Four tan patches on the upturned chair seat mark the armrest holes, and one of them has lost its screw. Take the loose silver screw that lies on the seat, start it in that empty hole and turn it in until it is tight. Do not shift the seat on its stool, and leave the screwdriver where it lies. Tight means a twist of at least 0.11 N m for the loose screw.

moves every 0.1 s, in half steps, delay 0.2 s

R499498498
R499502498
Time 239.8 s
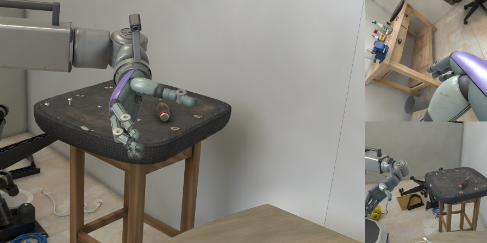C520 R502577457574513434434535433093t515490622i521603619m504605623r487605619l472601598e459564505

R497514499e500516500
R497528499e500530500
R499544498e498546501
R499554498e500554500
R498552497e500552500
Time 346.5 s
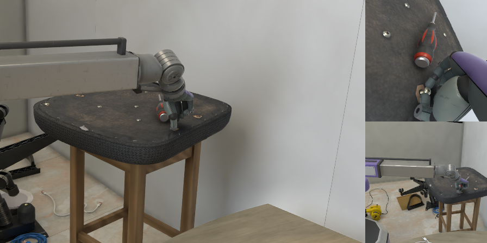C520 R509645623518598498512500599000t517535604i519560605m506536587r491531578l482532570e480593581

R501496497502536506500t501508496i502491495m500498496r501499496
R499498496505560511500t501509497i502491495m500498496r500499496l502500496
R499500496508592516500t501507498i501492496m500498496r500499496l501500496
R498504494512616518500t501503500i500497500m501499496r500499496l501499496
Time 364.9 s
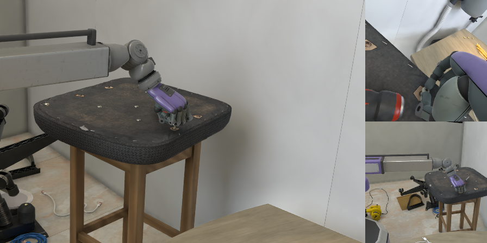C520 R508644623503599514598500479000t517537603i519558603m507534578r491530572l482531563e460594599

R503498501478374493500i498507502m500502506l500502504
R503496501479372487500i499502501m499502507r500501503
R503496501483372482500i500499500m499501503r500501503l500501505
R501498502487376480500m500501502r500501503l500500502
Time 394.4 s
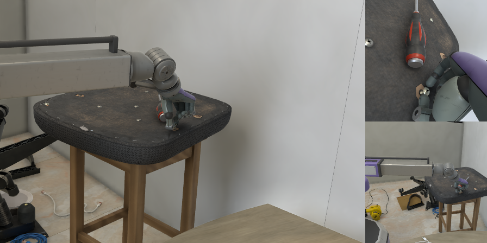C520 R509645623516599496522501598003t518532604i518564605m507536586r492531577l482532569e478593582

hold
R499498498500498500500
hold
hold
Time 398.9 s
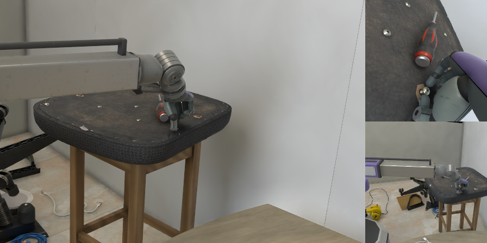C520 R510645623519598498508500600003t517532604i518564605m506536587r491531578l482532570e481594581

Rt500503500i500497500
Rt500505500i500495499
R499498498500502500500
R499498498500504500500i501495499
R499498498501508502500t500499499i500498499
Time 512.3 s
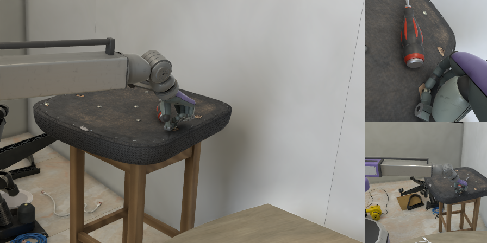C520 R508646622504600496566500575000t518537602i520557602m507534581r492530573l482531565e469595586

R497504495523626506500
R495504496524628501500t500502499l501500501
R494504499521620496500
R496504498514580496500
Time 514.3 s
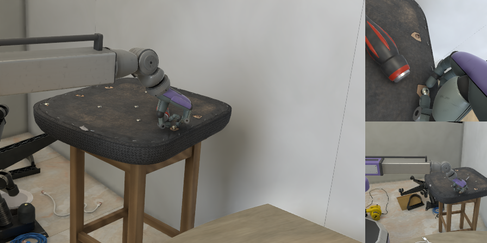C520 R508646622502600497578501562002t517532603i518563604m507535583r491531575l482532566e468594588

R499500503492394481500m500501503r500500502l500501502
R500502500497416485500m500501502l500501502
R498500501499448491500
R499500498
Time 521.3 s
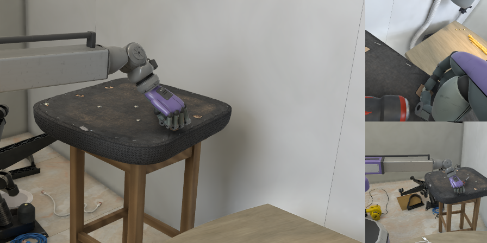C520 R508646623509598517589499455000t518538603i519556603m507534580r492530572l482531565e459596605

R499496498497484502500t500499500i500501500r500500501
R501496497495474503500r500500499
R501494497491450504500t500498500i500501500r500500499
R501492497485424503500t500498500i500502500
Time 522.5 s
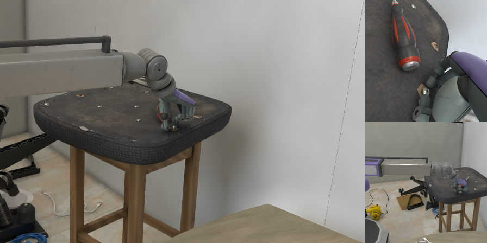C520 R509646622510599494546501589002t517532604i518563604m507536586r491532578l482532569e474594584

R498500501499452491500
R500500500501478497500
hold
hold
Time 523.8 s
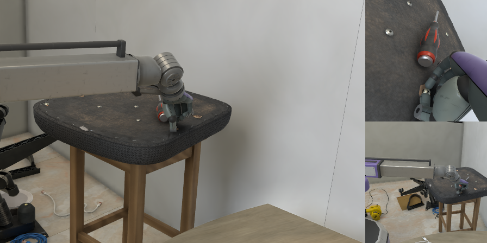C520 R509646623519598498510500600000t517535604i519559604m507536587r491532578l482532570e480595581

R501498497501508502500t501503499m500498496r500499496l501499497
R499498498499512503500i501496498m500499497r500499496l501500498
R499500498501524504500t500502500m500499497
R499500498503542508500l501500499
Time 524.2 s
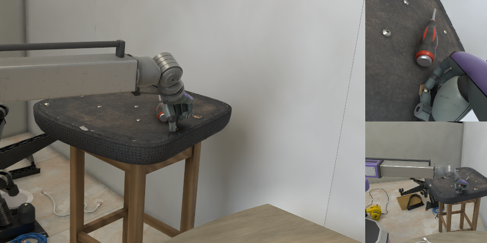C520 R509646623516599497517500599000t518537603i519558603m507534581r491530574l482531566e479595581

R498502497506576513500i500497499r500500498
R499502496509606518500
R499502496515624519500
R498504494520628516500
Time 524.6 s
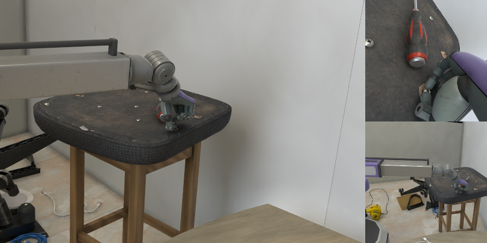C520 R508646623504600496565500576000t518538603i519558602m507534580r491530572l482531565e472595584

R497504495521628510500
R497504495522626504500t500502499i500496499
R495504496523628499500
R495504496524622496500
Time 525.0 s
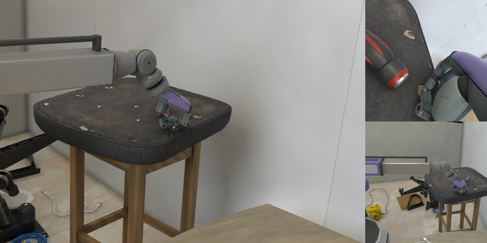C520 R508646623499600508599500512000t518538602i519557602m507534580r492530572l482531565e463595595

R495504496514582496500
R498504497505536497500i501496499
hold
R498504497500502500500
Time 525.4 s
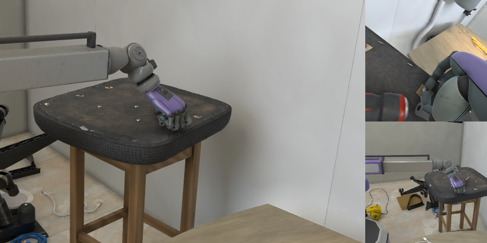C520 R508646623509598517590499456000t518538603i519557603m507534580r492530572l482531565e459596605

hold
hold
R499500498501498502500t500501499i500498499
R499498498499494503500t500499500i499500500r500499500l499500500
R499496498497486502500i500501500r500500501l499500500
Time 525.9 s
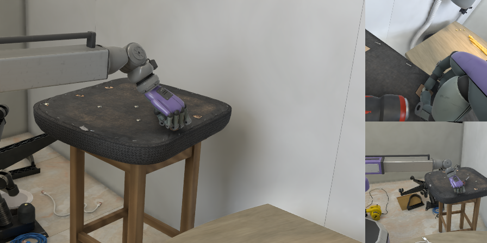C520 R508646623509598517590500456000t518538603i520557603m507534580r492530572l482531565e459596605

R499496498496474501500t500499500r500501500l501500500
R501494497491450501500t500499500i500502501r500501500l501500500
R501492497485424503500t500498500
R502492499481398501500t500496500i500504501
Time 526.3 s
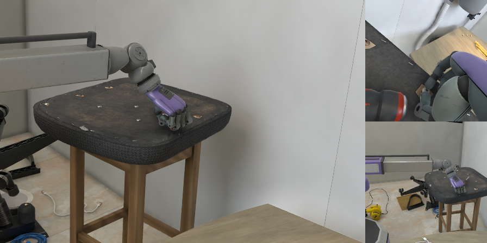C520 R508646623505599515596500473000t518537603i520559603m507534580r492531573l482531564e460596601

R502494499479382497500i499504501m500501503r500500502l500501502
R504496499478376493500t499497501m500502505l500500504
R503498501479374487500m500502505r500501503
R501500502484374484500r500501503l500501504
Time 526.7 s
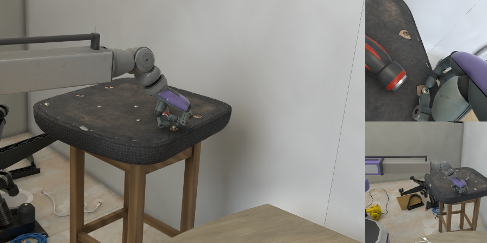C520 R508645622500600500589500545001t518533603i519563604m507534582r492531574l482531566e466594590

R501500502488376482500m499501502
R501500502492392481500
R500500500497418485500l500501501
R498500501500450493500
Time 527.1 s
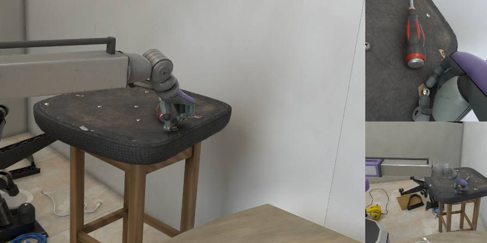C520 R509646623514599495529501596002t517532604i518563604m506536586r492532578l482532570e477594582

R499500498m500500501
hold
R499498498500500500500
hold
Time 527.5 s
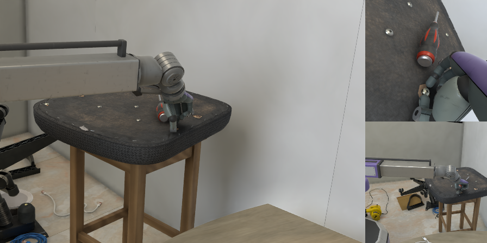C520 R509646623519598498508500600002t517532604i518563604m506536587r492532578l482533570e481595581

Rt500503500i500497500
R497500499t500505500i500496500
R497500499500502500500i500496499
Rt500503500i501495499
R499500498500502500500t500499499i500499499
R499500498500502500500t501502498i501497498m500500498r500499498l501499499
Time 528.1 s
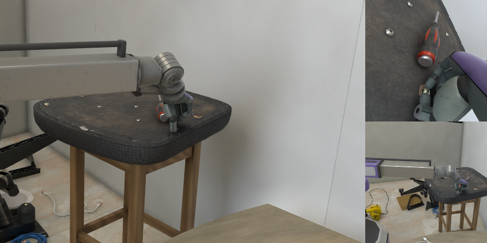C520 R509646623519598498509500600000t517536604i519559604m506536587r492532578l482533570e480595581

R499500498500504500500m500499496r500499496l501499497
R499500498501504502500t501503499i501496499m500498496l501499496
R499500498501506502500t500503499m500498496r500499496l501499496
R501500497501510502500m501498496r500499496l501500497
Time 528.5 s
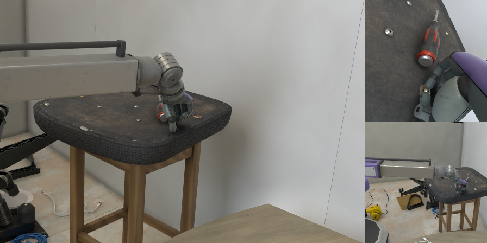C520 R509646623518598498511500599000t518536603i519558603m506535584r492531575l482531567e480595581

R501500497499520503500m501499496r500499496l501500497
R501500497502532506500r500499496
R501502497505558511500r500500498l501500500
R499502496508592516500
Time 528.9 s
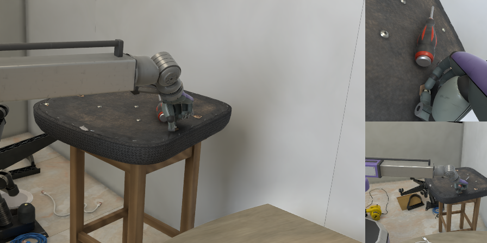C520 R509646623514599496527500596000t518538603i520557603m507533579r492530570l483531563e478595582

R499504496512616518500i500497499
R499504496516624516500m500501501l501500502
R498504494521628513500r499500500
R498504494523628509500
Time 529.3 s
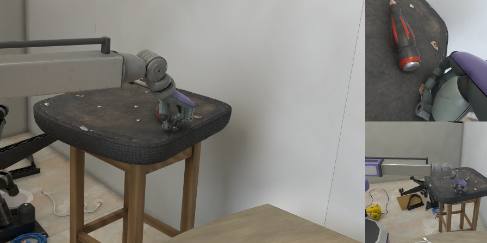C520 R508646623501600498580500560000t518539602i520557602m507533579r492530571l483531563e468595588

R496504493524628503500
R496504493525628498500t500502500i500496499r500500499
R496504493518604495500
R497504495509560496500
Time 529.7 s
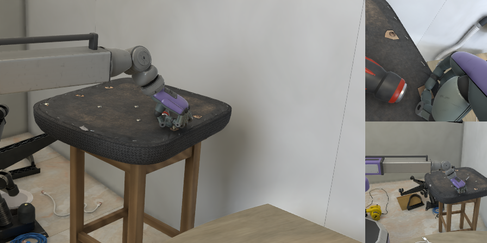C520 R508646623505599516596500471000t518538603i519557602m507534580r492530572l483531564e460596600

hold
hold
hold
R497502495500498500500t499501499i500498499l500500501
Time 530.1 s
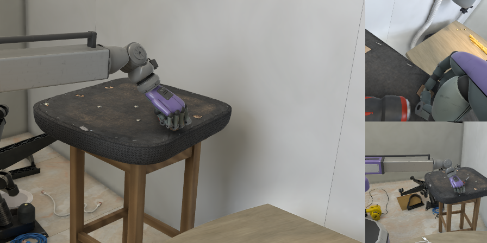C520 R508646623509598517590500455000t518538603i519557603m507534580r492530572l483531564e459596605

R497498495498494501500t500499500i500499500r499500500l501500500
R498496494497486502500i500501500r500500501l501500500
R498494494496474501500t500499500r501500500l501500500
R499494496491450501500t500499500i500502500r500500499
R501492497487424502500t500498500r500500499
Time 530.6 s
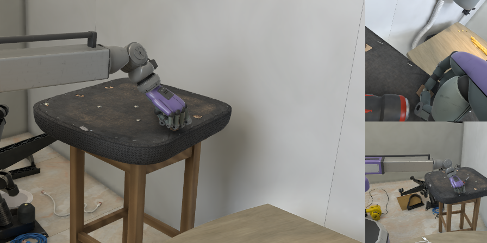C520 R508646623507598516592500461000t519537603i519558603m507534580r492530572l483531564e459596603

R502494499481398501500t500495500i499504501
R502494499479382497500t499496501m500501503r500500502l500501503
R503496501478376493500i499504501r499501503
R503498501479374487500m499501503l500500504
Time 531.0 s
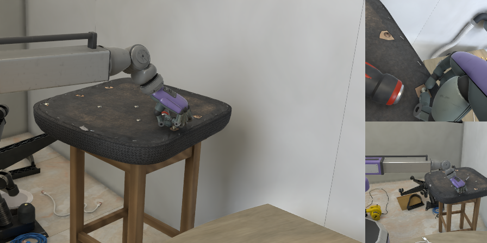C520 R508646622499600507599500515000t519534603i519561603m507534580r492530572l483530564e463594592

R503500501483372482500i500501501m499501503r499501503l500501502
R501500502488376482500l500501502
R499500503493392483500m500501502r500500502l500501502
R500500500497416485500m500501502l500501502
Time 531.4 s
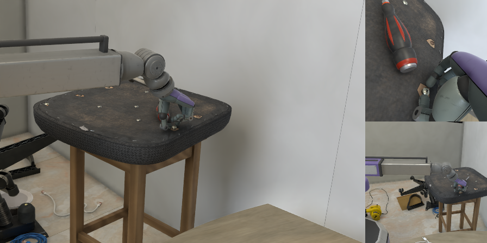C520 R509646622508600494554500584002t518532604i518563605m506536584r491531576l482531568e474594584

R500500500499450491500l500501502
hold
Rm500500501
hold
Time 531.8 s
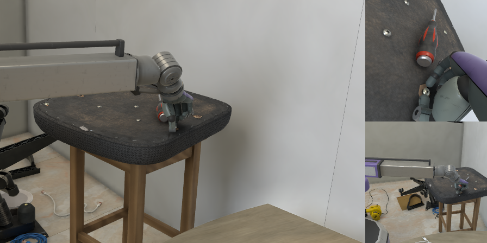C520 R509646623519598498508500600003t518532604i518563605m506537586r491531578l482532570e480595581

hold
Rt500504500i500497499
R499500498t500505500i501495499
R499502498
R497502499500502500500i501496499
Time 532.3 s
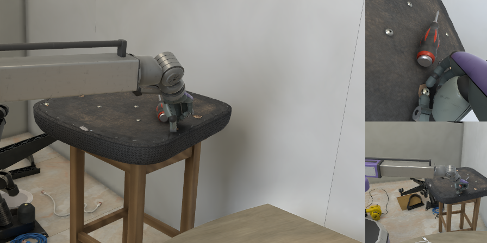C520 R509646623518598498508500600000t518534604i518562604m506536587r491531578l482532570e481595581

R497500499500504500500t500499498i500499499
Rt500502498i500497499m500499497r500499497l501499499
R499500498500504500500i500497499m500498496r500499496l501499497
R499500498501506502500t500503499m500498496r500499496l501499497
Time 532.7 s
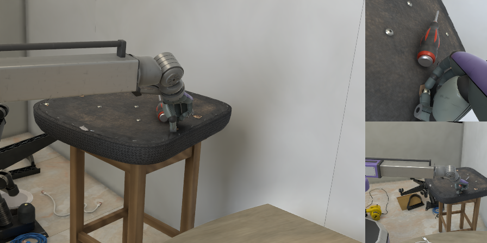C520 R509646623518598498510500600000t517535604i519559603m506536587r491531578l482532570e480595581

R499500498501508502500t501504499i501497499m500499496r500499496l501500497
R501500497501512502500m500499497
R501500497501526504500i500497499r500500497
R501500497503544508500r500500497
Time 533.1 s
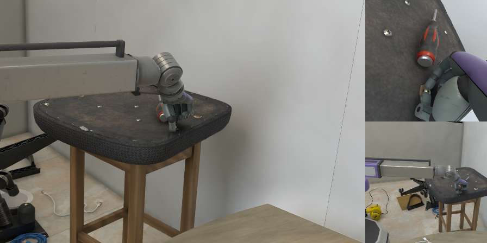C520 R509646623517598498514500599000t517537603i520558603m506535582r491530574l482531566e479595581

R501502497506576513500
R499502496509604518500
R499504496515622519500
R498504494520626516500
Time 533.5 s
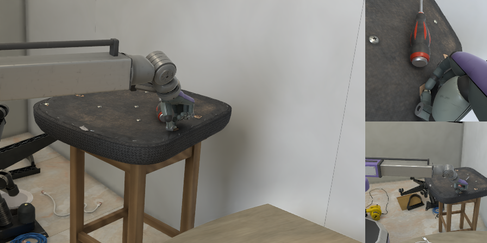C520 R508646623509599495549500587000t518538603i519557603m506534580r492530572l482531565e472595585

R498504494523628509500
R498504494522628504500
R496504493524628501500t500501500m500500499l501500500
R496504493522620497500
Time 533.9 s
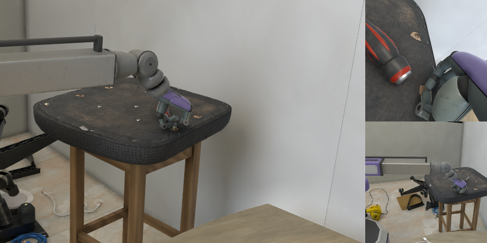C520 R508646623499600509599500511000t518538602i519557602m506534580r492530572l482531565e462595595

R496504493514580496500
R496504493505538497500
hold
R497504495
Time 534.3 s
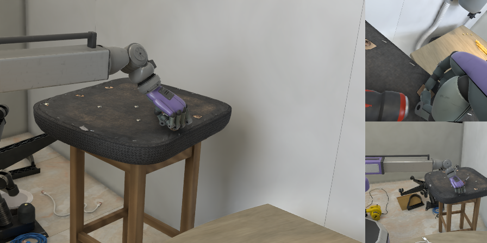C520 R508646623508598517590500457000t519538603i519557602m507534580r492530572l483531564e459596605

hold
R497502495t499501500m500500501r500500499l501500501
R497500495500496500500t499498500i500501501m500501503r500501502l500501502
R497498495498490501500t499495502i499505502r500501503l500501506
R497496495497482502500t499494501i499506502m500501503
